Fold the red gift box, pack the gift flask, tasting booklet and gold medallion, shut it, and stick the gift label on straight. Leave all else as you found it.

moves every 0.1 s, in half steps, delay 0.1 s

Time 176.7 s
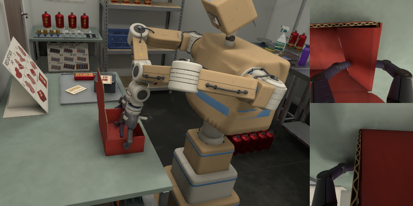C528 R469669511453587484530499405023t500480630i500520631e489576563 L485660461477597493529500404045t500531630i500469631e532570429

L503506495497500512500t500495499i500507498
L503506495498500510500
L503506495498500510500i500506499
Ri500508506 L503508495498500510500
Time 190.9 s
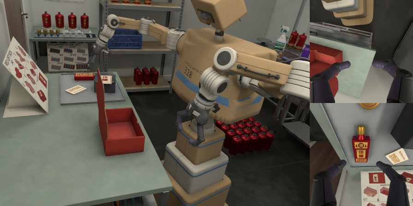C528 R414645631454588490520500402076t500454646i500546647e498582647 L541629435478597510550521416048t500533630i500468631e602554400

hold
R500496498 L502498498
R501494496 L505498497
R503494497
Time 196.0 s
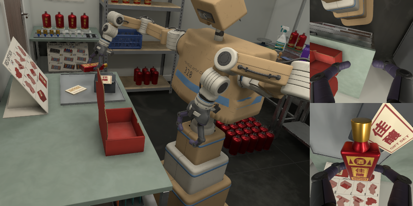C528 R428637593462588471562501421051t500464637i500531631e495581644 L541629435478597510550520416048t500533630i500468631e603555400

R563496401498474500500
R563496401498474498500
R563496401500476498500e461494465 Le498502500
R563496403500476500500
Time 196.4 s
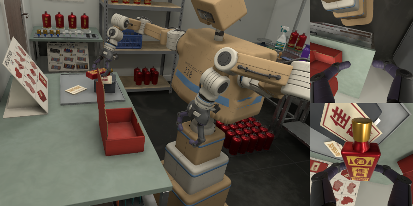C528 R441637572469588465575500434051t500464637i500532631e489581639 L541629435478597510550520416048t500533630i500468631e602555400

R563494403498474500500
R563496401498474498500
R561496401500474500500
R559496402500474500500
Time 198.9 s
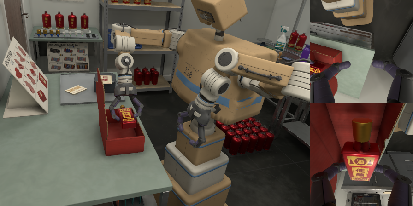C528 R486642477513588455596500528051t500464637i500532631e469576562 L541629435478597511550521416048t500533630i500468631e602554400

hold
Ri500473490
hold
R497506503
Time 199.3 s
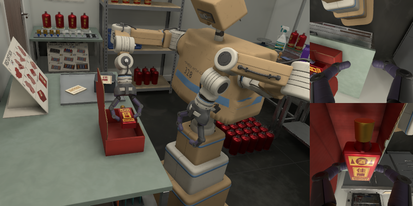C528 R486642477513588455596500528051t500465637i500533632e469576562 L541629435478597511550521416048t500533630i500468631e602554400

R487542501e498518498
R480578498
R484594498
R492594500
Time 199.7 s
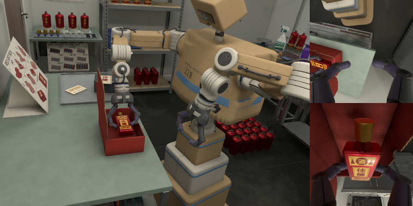C528 R483656476513588455596500528051t500465637i500533632e469584561 L541629435478597511550521416048t500533630i500468631e602555400

R500570502
R502542502
R503516503
hold
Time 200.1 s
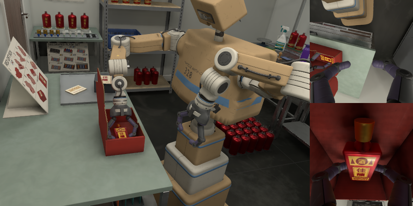C528 R482667476513588455596500528051t500465637i500533632e470591560 L541629435478597511550521416048t500533630i500468631e602555400

R501498504
hold
Rt500515494i500480494
Rt500505499i500493499
R502494502t500498502i500501502
Rt500497504i500503505
R502486502t500496507i500505509
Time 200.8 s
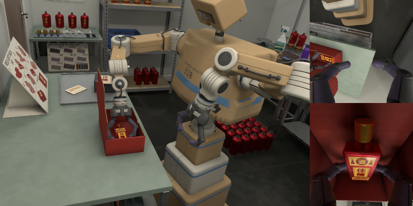C528 R482667476513588455596500528055t500463638i500535634e470590560 L541629435478597511550521416048t500533630i500468631e602555400

R503460503t500495507i500505510
R505432503t500497503i500505507
R513406507t500499500i500502503
R519390508497500497500t500500498i500501500
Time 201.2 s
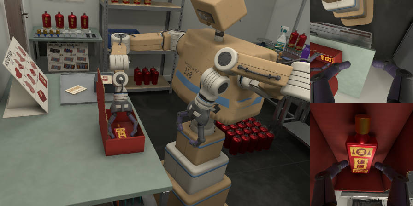C528 R483657477513588455596501528067t500458645i500542644e469583562 L541629435478597511550521416048t500533630i500468631e602555400

R516388510485502495500
R510384508472504490500t500499499
R505386507464506486500t500499500e483484576
R501386506460508485500
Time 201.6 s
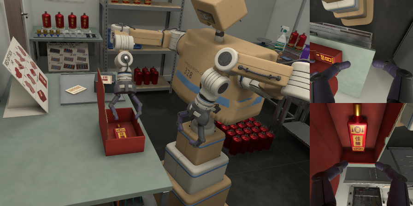C528 R486633478515580442597500526067t500458643i500542644e466576573 L541629435478597511549521416048t500533630i500468631e602555400

R501386504456508484500
R501386504456508484500
R501388504456508484500
R499386506456508484500
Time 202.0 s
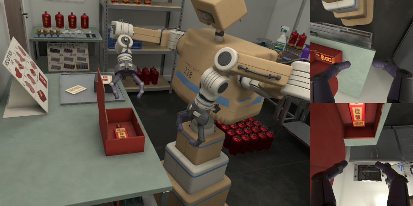C528 R486609478518558420598497520068t500457643i500542644e465578588 L541629435478597511550521416048t500533630i500468631e602555400

R495390511456510486500
R485402521461510489500
R459430544472514496500e511508570
R436464566487514501500e517502580
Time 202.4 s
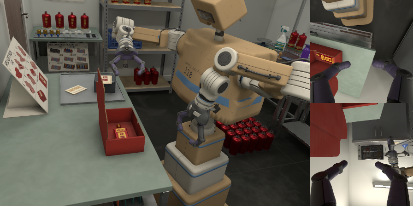C528 R484587481515531406599495514068t500457643i500542644e467580601 L541629435478597511550521416048t500533630i500468631e602555400

R423484577495516505500e524502583
R423496579499516506500e530502578
R424498582502516509500
R426498584502516509500
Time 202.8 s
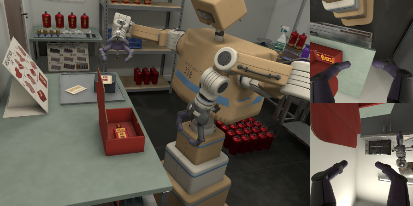C528 R467584497502529404600499502068t500457643i500542644e473580619 L541629435478597511550521416048t500533630i500468631e602555400

R428498584504516509500
R431498589504516511500
R436496592506516512500
R440498593506518512500
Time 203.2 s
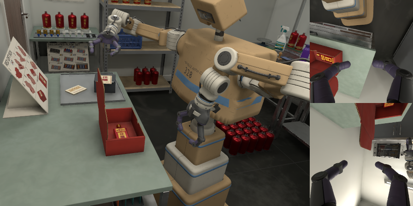C528 R452584516489530405599506490068t500457643i500542644e482580632 L541629435478597511550521416048t500533630i500468631e602555400

R442498596505518513500
R446498595507516514500
R446496597508518512500
R446496597510518512500
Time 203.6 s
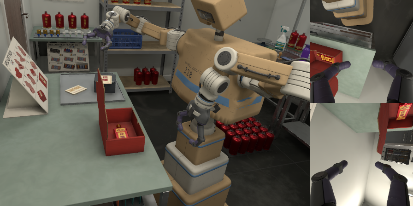C528 R439584537474533409596516478068t500457643i500542644e492580642 L541629435478597511550521416048t500533630i500468631e602555400

R445496598511520515500
R447496593511520515500
R447496593513522513500
R447498593515522514500
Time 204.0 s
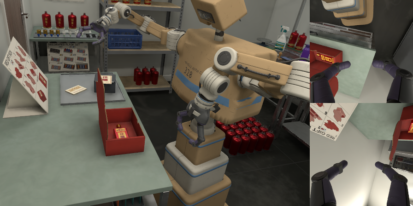C528 R426584558458536417590528467068t500457643i500542644e499579647 L541629435478597510550521416048t500533630i500468631e602555400

R446496595515522514500
R446498595516524512500
R447506591518524510500
R454522578520522502500
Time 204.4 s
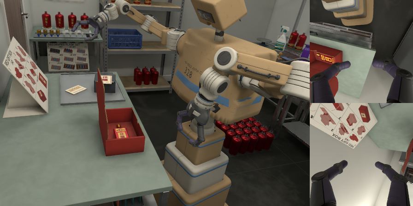C528 R414584579442540429581539456068t500457643i500542644e501578648 L541629435478597510550521416048t500533630i500468631e602555400

R467554554521518486500
R482586525523516472500
R495604505522514464500
R500608498521512460500
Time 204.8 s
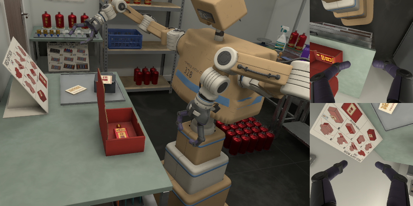C528 R408599589441558444580536453068t500457643i500542644e495579644 L541629435478597510550521416048t500533630i500468631e602555400

R503608497521510460500e443506452 Le498502500
R501606496521510460500
R501606496521510460500
R501612496520510457500e438500427
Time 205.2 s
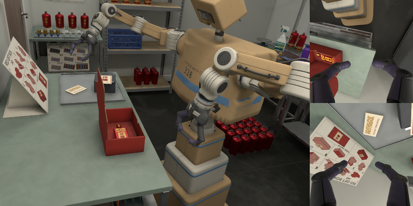C528 R407624589458580457585518450068t500458643i500542644e483581633 L541629435478597510550520416048t500533630i500468631e602555400

R501610496519510459500e437492414
R498594498520510464500e442488403
R502556498513506478500
hold
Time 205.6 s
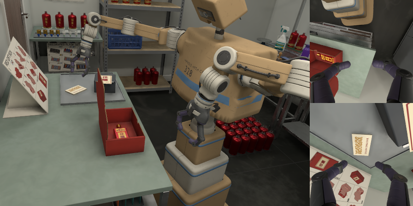C528 R407646589481593470584500446068t500458643i500542644e473579617 L541629435478597510550520416048t500533630i500468631e602555400

hold
hold
hold
hold
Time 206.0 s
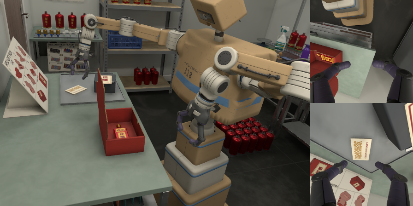C528 R408647589482594471584500446068t500458643i500542644e472579617 L541629436478597510550520416048t500533630i500468631e602555400

R505498497 L502500498
R505498495 L503500497
hold
R505496497
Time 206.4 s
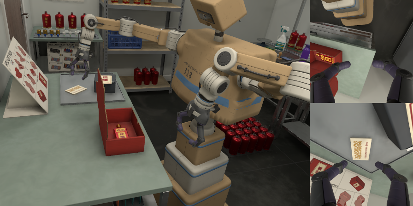C528 R407647589482594471584500446068t500458643i500542644e472579617 L541629435478597510550521416048t500533630i500468631e602555400

hold
hold
R499528496t500495503i500505503
R494560490
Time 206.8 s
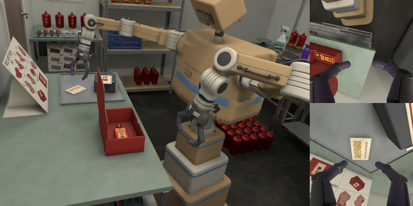C528 R407647588481594471584500446068t500457643i500542644e472580617 L541629435478597510550521416048t500533630i500468631e602555400

R492574488
R492566490
R497552493500498502500
R500536498
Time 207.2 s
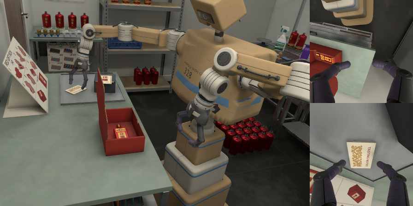C528 R405663586482594471584499446078t500452646i500547647e470587612 L541629435478597510550520416048t500533630i500468631e602555400

R502518498
hold
hold
hold
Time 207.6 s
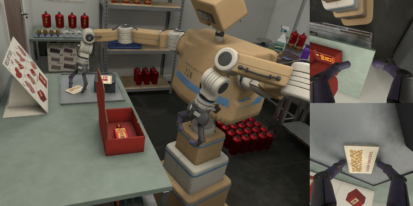C528 R405665586482594470585499447078t500452646i500547646e470588612 L541629435478597511550521416048t500533630i500468631e602555400

hold
hold
Rt500501500 L502496502
hold
L502496502
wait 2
R502510498t500506498i500493496
R500514498t500511492i500487488
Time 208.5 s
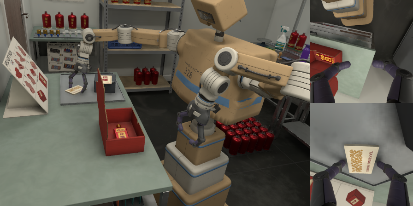C528 R405665586482594470585499447079t500452646i500547646e470588612 L541629435478597511550521416048t500533630i500468631e602555400

R500516498t500513489i500484485
R505516497t500517487i500491493
Rt500516495i500498502
Rt500511504i500495505
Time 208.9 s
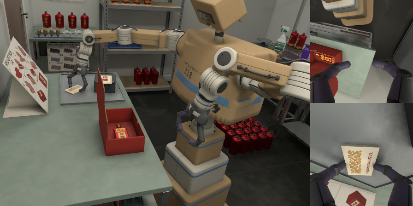C528 R404668586481594471585501447063t500458635i500537634e470589611 L541629435478597510550520416048t500533630i500468631e602555400

Rt500505507
R507506497i500490501
Rt500506502i500492500
hold
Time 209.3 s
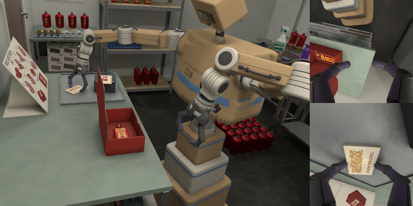C528 R405666586480594471584502446064t500458641i500538639e470589612 L541629435477597511550521416048t500533630i500468631e602555400

hold
L498498502
hold
hold
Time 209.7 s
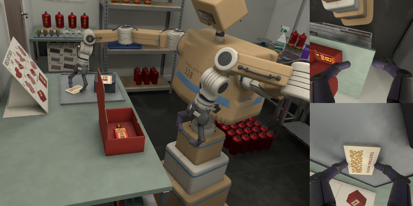C528 R404666586480594472584502446063t500459641i500539639e470589612 L541629435478597511550521416048t500533630i500468631e602555400

hold
R505492497
R507468497498498498500e499474504
R506430499497496505500t500507498i500492498e511464531
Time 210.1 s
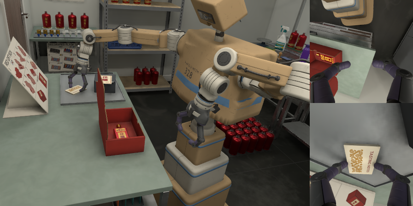C528 R404664586481594471584501446056t500462641i500535639e470587612 L540629435478597510550520416048t500533630i500468631e602555400

R508396502493492513500i500495498
R510384502492490517500t500502498i500496498 L508498502
R508382500492490519500t500496498i500502494
R504384499492490519500t500504493i500496494
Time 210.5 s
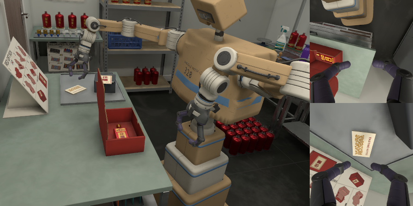C528 R405642586472590466587509451047t500465639i500529635e476579624 L541629435478597510550521416048t500533630i500468631e602555400

R502384500492490519500t500507495i500500499e520460523
R504384499492490519500t500508496i500491497e518454518
R506394499494490517500t500503496i500498499e517458514
R504440501t500498499i500493496
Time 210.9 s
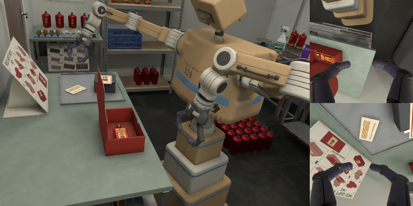C528 R405619586463583459588518457035t500472632i500524631e481571629 L540629435478597510550521416048t500533630i500468631e602555400

R502478500t500495499i500502500
Rt500502499
hold
R504496499
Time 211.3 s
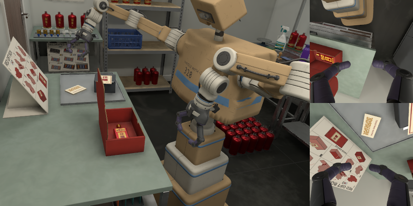C528 R405616586462583458589519458037t500472631i500526631e481570629 L540629435478597510550520416048t500533630i500468631e602555400

Rt500500501i500502502
Rt500490509i500511509
Rt500473516i500527516
Rt500465514i500540513
